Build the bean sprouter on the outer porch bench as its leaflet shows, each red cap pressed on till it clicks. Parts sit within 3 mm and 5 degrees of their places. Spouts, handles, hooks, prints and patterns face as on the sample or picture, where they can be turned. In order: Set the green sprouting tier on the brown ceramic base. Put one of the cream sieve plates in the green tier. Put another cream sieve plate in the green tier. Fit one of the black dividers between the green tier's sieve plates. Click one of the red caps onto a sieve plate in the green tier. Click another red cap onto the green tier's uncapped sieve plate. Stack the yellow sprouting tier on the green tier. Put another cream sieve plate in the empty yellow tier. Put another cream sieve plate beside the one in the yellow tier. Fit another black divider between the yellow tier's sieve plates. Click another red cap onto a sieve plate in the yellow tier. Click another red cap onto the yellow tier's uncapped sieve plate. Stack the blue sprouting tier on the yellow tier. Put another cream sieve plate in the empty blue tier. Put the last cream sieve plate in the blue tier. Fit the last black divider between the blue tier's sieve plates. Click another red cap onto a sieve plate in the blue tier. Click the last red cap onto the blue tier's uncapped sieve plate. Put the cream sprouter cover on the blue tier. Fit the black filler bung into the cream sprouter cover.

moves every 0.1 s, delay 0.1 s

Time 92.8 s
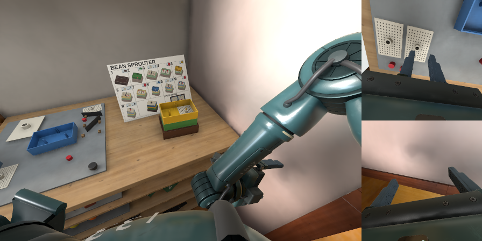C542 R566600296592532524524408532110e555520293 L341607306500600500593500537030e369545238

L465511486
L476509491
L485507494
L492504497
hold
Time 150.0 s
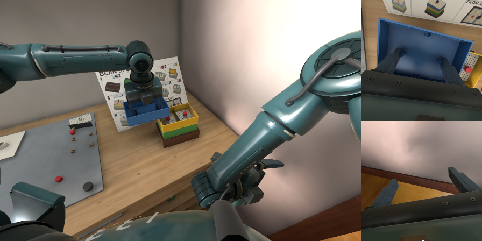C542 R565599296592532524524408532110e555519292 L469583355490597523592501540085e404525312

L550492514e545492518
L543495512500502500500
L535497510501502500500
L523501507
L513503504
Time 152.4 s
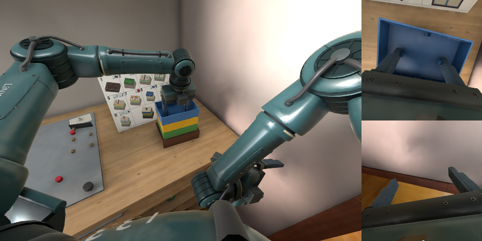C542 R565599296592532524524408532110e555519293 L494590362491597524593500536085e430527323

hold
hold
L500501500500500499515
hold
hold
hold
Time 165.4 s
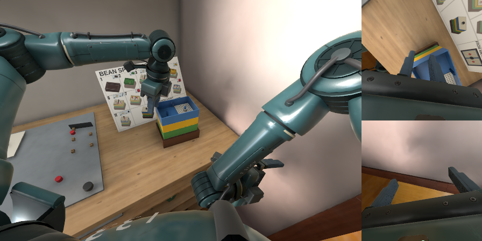C542 R566599296592532524524408532110e555519293 L474578350477597507532500595030e415522317

L451510474498508498500
L451510474498508498500
L451510473497508498500
L451511473497508499500
L452511473498508499500
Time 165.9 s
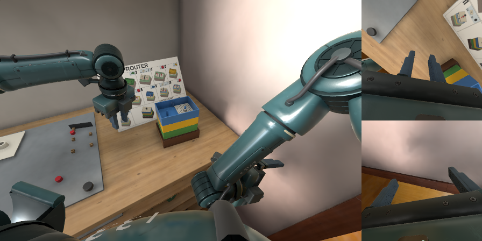C542 R565599296592532524524408532110e555519292 L445584334483598507547502588030e387530298

L452511474498508498500
L452511474498508498500
L452512473497508498500
L452512473497508499500e484523435
L452512473498508499500e492524436
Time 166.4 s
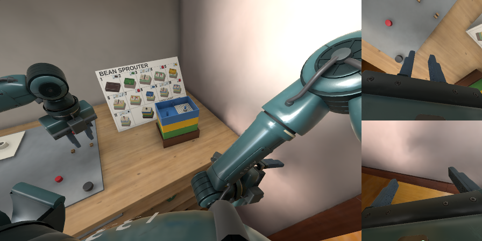C542 R566599296592532524524408532110e555519292 L419590320488599507561502579030e370541267

L453512473498508498500
L452512473497508498500
L452513473497508498500
L453513473498508498500e511511452
L453513473498508498500e513511458
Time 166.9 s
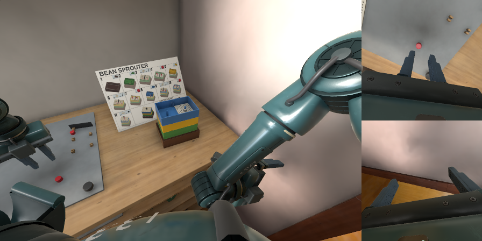C542 R565599296592532524524408532110e555519293 L393596305493600504572502569030e370551234

L453513474498509498500
L453514474498509498500
L453514474498508498500
L454515474498508498500e508501483
L456516475499508498500e507503487
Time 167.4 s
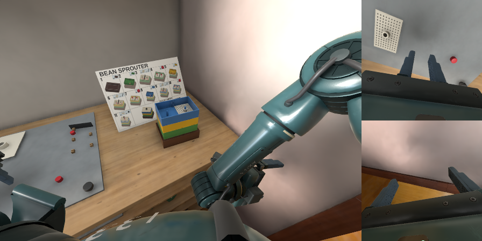C542 R565599296592532524524408532110e555520293 L367604291497600502582501558030e376553216

L462515479499507499500e504502493
L470513483499506499500
L480511489499504500500
L488508494499502500500
L495504498
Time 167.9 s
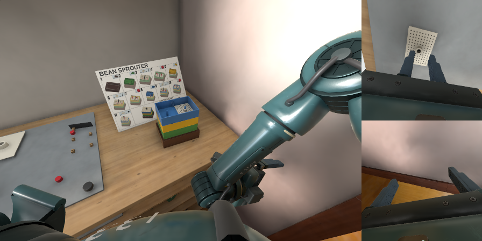C542 R565599296592532524524408532110e555519293 L349612280500600500588500548030e378554212

hold
hold
hold
hold
L501504500
L501508500
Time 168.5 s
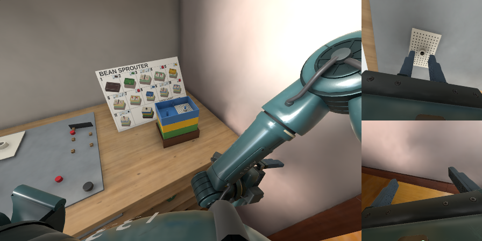C542 R565599296592532524524408532110e555519293 L347613280500600500588500547030e378554212

L500512500
L500514500
L500512500
L500508500
hold
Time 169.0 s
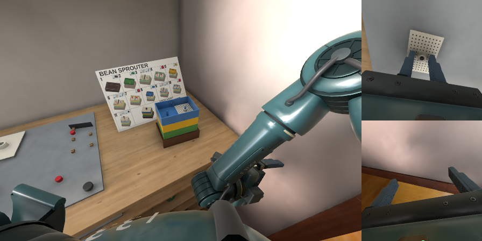C542 R565599296592532524524408532110e555519293 L348619280500600500588500547030e378555212

hold
L501500500500499500480
hold
hold
hold
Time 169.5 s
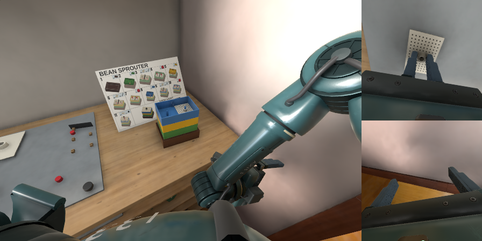C542 R565599296592532524524408532110e555519293 L348619280500600500588500548017e378555212

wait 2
L500499500500500500494
L500493500e501502499
L503486502
L515479508500501500500
L528476516
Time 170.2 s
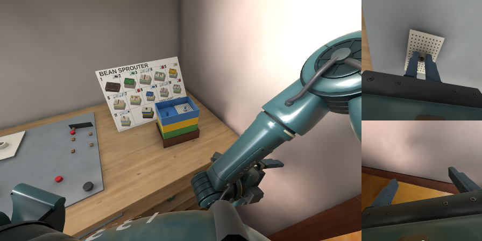C542 R565599296592532524524408532110e555519293 L348616280500600500588500548016e378555212

L537477522500501500500
L542480525500501500500e493499514
L545482526500501500500e492500517
L546483526500501500500e490498522
L546485526500502500500e489497527
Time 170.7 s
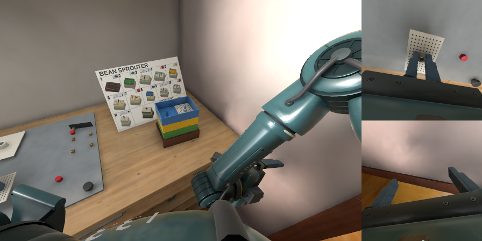C542 R565599296592532524524408532110e555519293 L368605291500600500589500546016e375553217

L546486526e489497532
L546485527e489495537
L546486527500501500500e490493543
L546487527500502500500
L546486527
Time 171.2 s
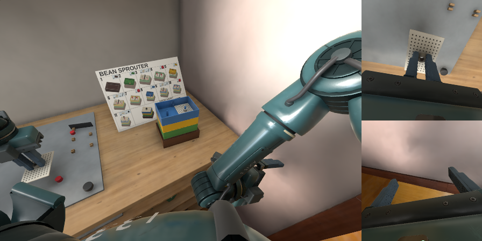C542 R565599296592532524524408532110e555519293 L393597306499600500590501544016e369550236

L547486527501501499500
L547487527501501499500
L547488528
L547488528500501500500
L547488527500502500500
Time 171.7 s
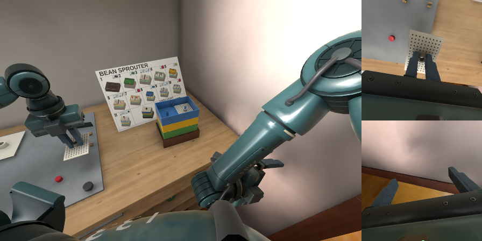C542 R565599296592532524524408532110e555519293 L419589321500600500591500542016e370541265

L547488527
L547489527501501499500e527478548
L548489527501502499500e530479545
L547488527
L548490526
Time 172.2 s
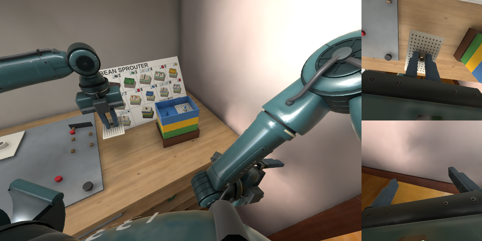C542 R565599296592532524524408532110e555519292 L444583335500600500592500540016e383530293

L547491527500501500500
L547491527500502500500
L547492526
L546493525501501499500e544490524
L540495522501501499500
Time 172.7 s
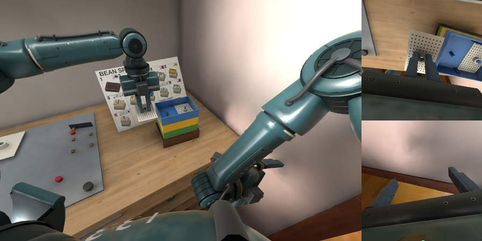C542 R565599296592532524524408532110e555519293 L470578350499600499593501538016e406525313

L532497518
L521501512500501500500
L512503508
L505502504
hold
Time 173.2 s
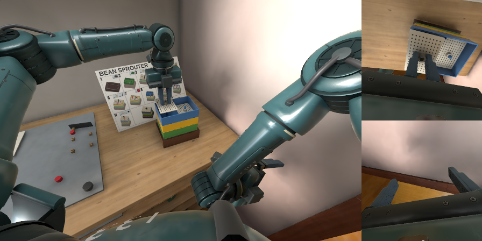C542 R565599296592532524524408532110e555519292 L485577359500600500593501537016e422523320

hold
L500505498
L500509496
L500510497
L500509499500500499500
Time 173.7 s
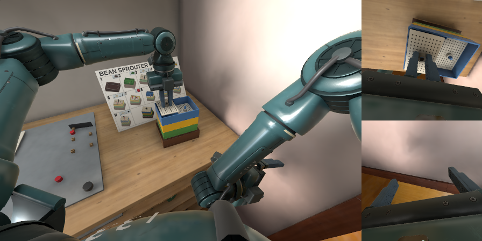C542 R565599296592532524524408532110e555519292 L486580358500600500593500537016e422524320

L500510500
L499512500
L500515500
L500516500
L500514500
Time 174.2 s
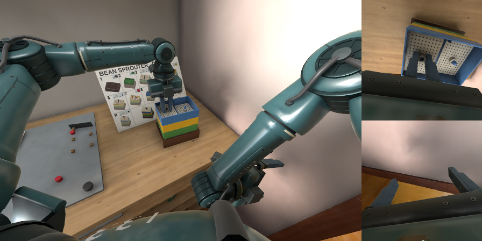C542 R565599296592532524524408532110e555519292 L486587358500600500593500537016e421527320

L500512500
L500507500
hold
hold
L500502500500500500510
hold
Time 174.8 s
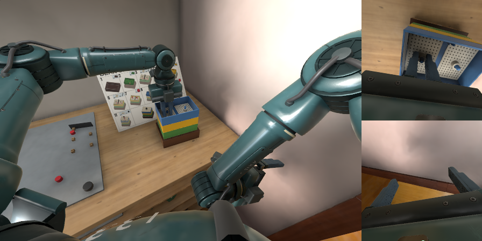C542 R565599296592532524524408532110e555519293 L486590358501600500593500536016e421529321

hold
hold
L499497500e500493499
L499490500e501490499
L500476500e500489498
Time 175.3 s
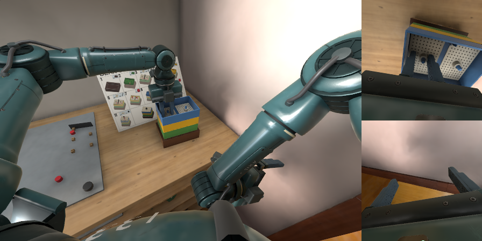C542 R565599296592532524524408532110e555519292 L485590358500600500593500537026e421528321

L498462500500499500500
L487461501501494501500
L467475504501487502500
L453490505501483502494
L449497506501481502500
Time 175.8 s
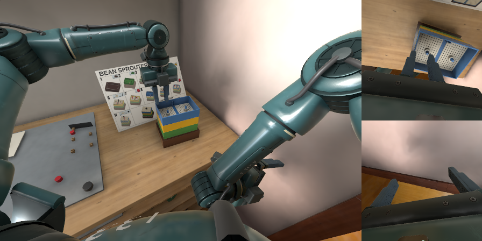C542 R565599296592532524524408532110e555519293 L479575359499600501589500545026e416522318

L450499506501481502500e471499484
L451501506501481502500
L450503505501481502500
L449504505501481502500
L450504506501481502500
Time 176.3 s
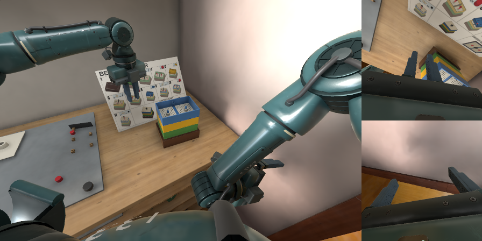C542 R565599296592532524524408532110e555519293 L451575361496600502568502574020e400523309

L451505506501481503500
L450507505501481503500e483504485
L450508505501481502500
L450508505501481502500
L450509505501481502500
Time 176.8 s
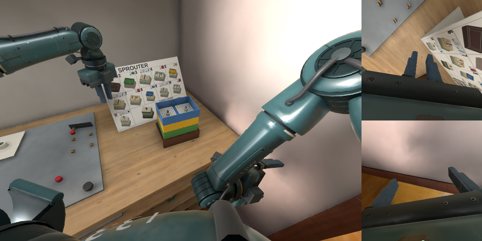C542 R565599296592532524524408532110e555519293 L424578364491600501537502593020e390527300

L451511506501481502500
L451513506501481502500
L450516505501481502500
L451519505501481502500e497503497
L454526505501482502500
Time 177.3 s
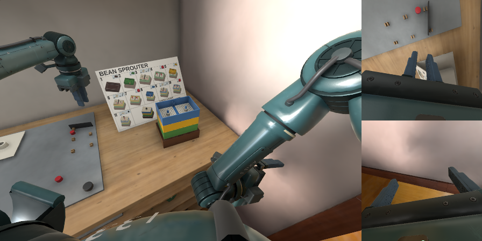C542 R565599296592532524524408532110e555519292 L397584367488599499502502600020e385531296

L462534505501485502500
L473540503501490502500
L488539502501495501500
L497531501
L500521500
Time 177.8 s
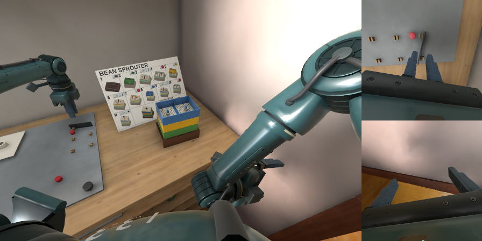C542 R565599296592532524524408532110e555519292 L379602369486599497478500598020e385536297

L501511500
L501504500
hold
L500500500
hold
L500502500
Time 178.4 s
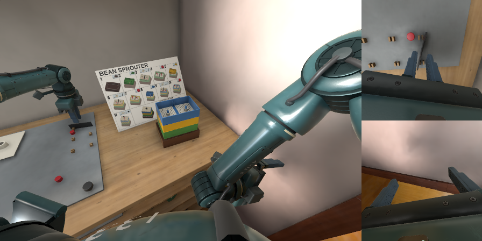C542 R565599296592532524524408532110e555519292 L379608369485599497478500598020e386538297

L500506501500501500500
L500512501
L500517501
L500517501
L500512500
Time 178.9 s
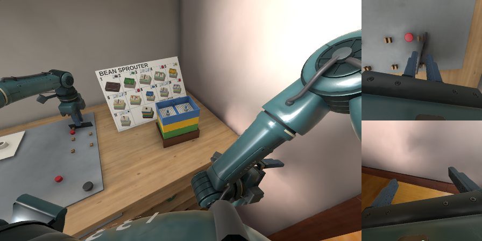C542 R565599296592532524524408532110e555519292 L379614369485599497479500598020e387539298

L500506500
L500502500
hold
L500500500500500500480
hold
hold
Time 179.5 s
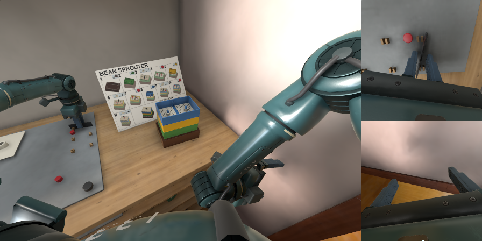C542 R565599296592532524524408532110e555519292 L379616369485599497479500598020e387540299

hold
hold
hold
L500499500
L500493500
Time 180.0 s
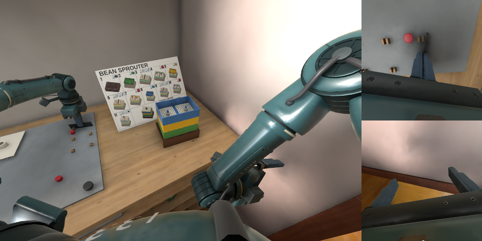C542 R565599296592532524524408532110e555519292 L379616369485599497479500598001e387540299

L500484500e498493498
L499470500e497488496
L500458500500501500500e496485494
L505452499500502500500
L513453498499505500500
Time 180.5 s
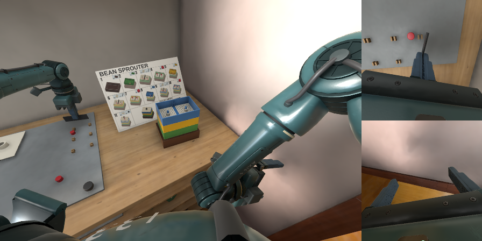C542 R565599296592532524524408532110e555519293 L379602369485599498480500598001e386536297

L529463497499510500500
L544476497499515499500
L551484497499518499500
L553487496499519499500e506493507
L552488496499519499500e508491508
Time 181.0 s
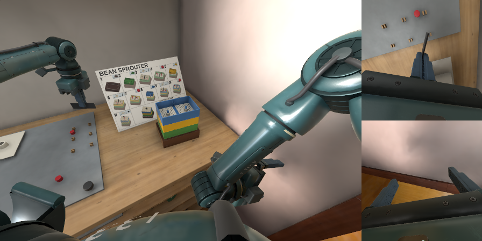C542 R565599296592532524524408532110e555519292 L400586368486599500504501600001e385531296

L553488496499519498500e510491510
L554489496499518498500
L553490497499518499500
L553491496499519499500
L553491496499519498500
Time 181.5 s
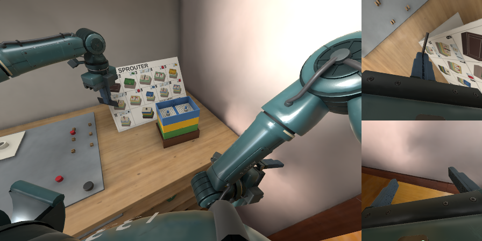C542 R565599296592532524524408532110e555519293 L429581366489599503539502592001e391527302

L553491496499518498500e522490516
L553492496499518498500e525489517
L553492496499518499500e527491517
L553493496499519498500e529493517
L553494496499519498500
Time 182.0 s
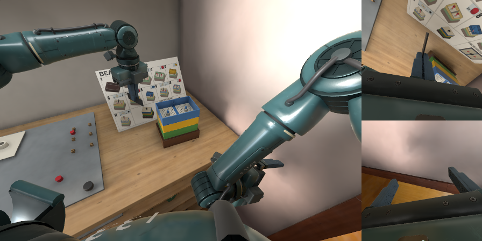C542 R565599296592532524524408532110e555519293 L458576364492600504568502573001e404523311

L553494496500518498500
L552495496499518499500
L550497496499518499500
L544499497499515498500e531496509
L536501497500512498500
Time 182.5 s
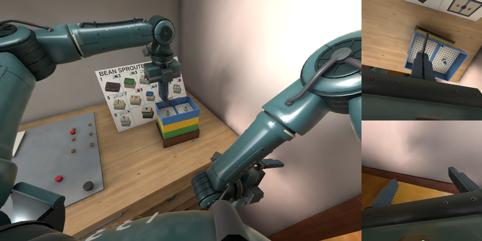C542 R565599296592532524524408532110e555519292 L486573362496600505589501546001e422521319

L523503498500508499500
L513505499500505500500
L505503500
L502501500
L500500500
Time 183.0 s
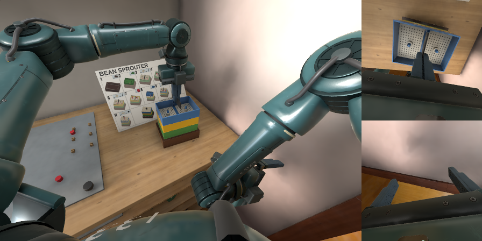C542 R565599296592532524524408532110e555519293 L495575361498600505593500536001e431521322

hold
L500501500
L501505501500500499500
L501508502501500499500
L500508502
L500507502
L500507502
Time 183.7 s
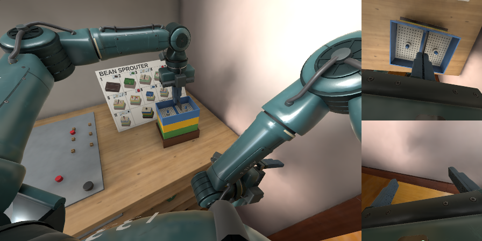C542 R565599296592532524524408532110e555519292 L495577361499600506593499536001e431522322

L499507503501500501500
L499506502505500502500
L500506500507500502500
L500507499506500502500
L500509499504500502500
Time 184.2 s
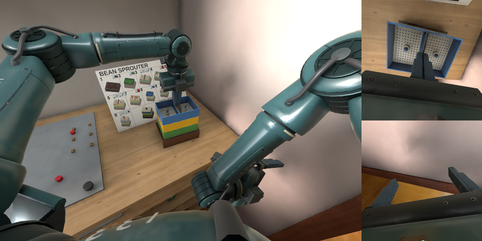C542 R565599296592532524524408532110e555519293 L495581362497599511593499536001e430523322

L501512499
L501514500
L500513500
L499510500
L500505500
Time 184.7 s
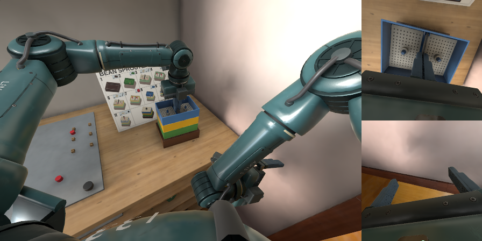C542 R565599296592532524524408532110e555519292 L495587362495599515593500536001e431525323

hold
hold
L500504500500500500515
hold
hold
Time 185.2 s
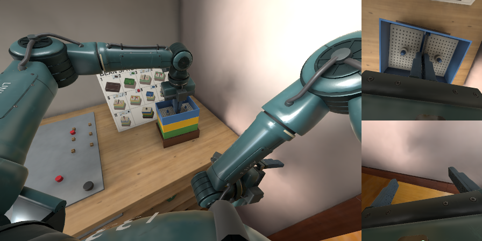C542 R565599296592532524524408532110e555519293 L495588362495599514593499536009e431526323

hold
L499495500
L499489500
L500478500e499487497
L500466500e501481496
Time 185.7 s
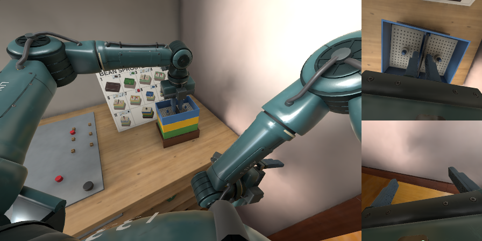C542 R565599296592532524524408532110e555519292 L495586362495599514593499536016e430525323

L490466494
L474481485499500500500
L460496479498500500515
L455506476498500499500
L455512475
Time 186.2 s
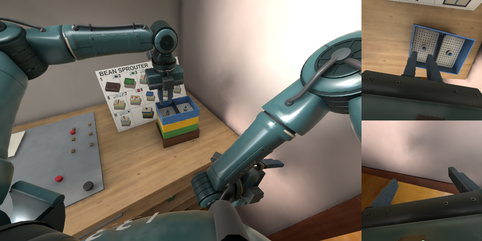C542 R566599296592532524524408532110e555519292 L483575355496599513593499536025e420520318

L455514474498500500500
L455515474497500500500e457510474
L455515475e459511471
L455515475498500500500e461514468
L455516475497500500500e463516465
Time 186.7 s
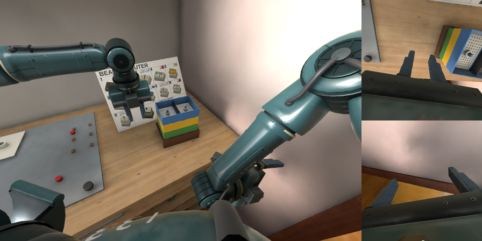C542 R565599296592532524524408532110e555519292 L458583341497599510593499536031e395526305

L456517476
L456517475498500500500
L455517475497500500500
L456517475
L456518475498499500500
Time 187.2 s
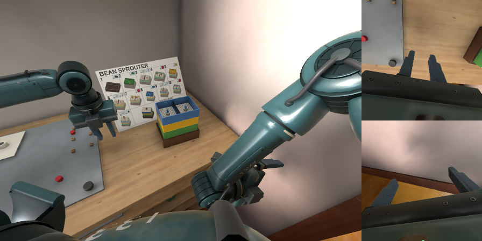C542 R566599296592532524524408532110e555519293 L434592327498600506593500536031e376536283

L456518475498499499500
L456519476497500499500
L457520475e494518448
L458520476498500500500
L459520476498500500500
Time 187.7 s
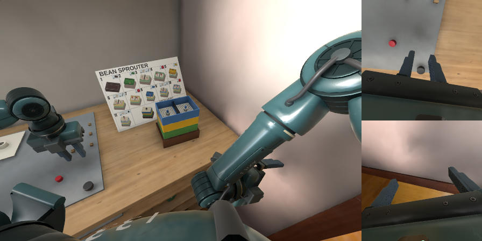C542 R565599296592532524524408532110e555519292 L411602313500600503593499536031e368545254

L463520479498500500500
L470518483498500500500
L478515488
L487511493e502503488
L494506497e501503494
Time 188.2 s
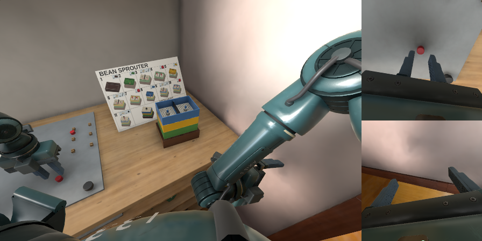C542 R565599296592532524524408532110e555519293 L395612304500600500593500536031e369548235

Le501503499
L500501500
hold
hold
L501503501
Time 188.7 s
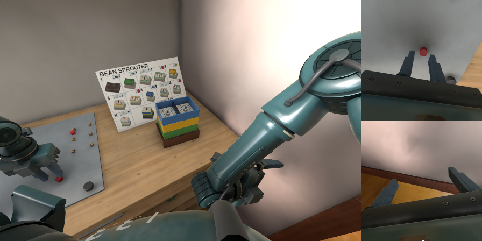C542 R566599296592532524524408532110e555520293 L394613304500600500593500536031e370550234

L502507501
L502513501
L501515501
L501513501
L500508501
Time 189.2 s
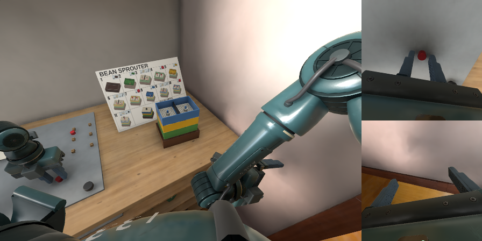C542 R565599296592532524524408532110e555520293 L394619304500600500593500536031e369549235

L500504500
hold
hold
L500500500500499499469
hold
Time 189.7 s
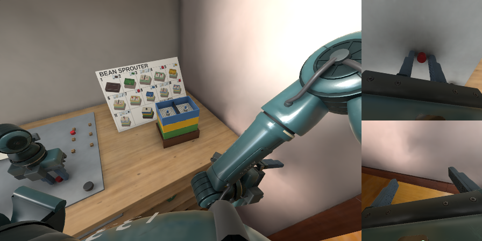C542 R565599296592532524524408532110e555520293 L395620304500600500593500536030e369549236

L500500500500500500500
hold
L500498500
L500493500
L502486501
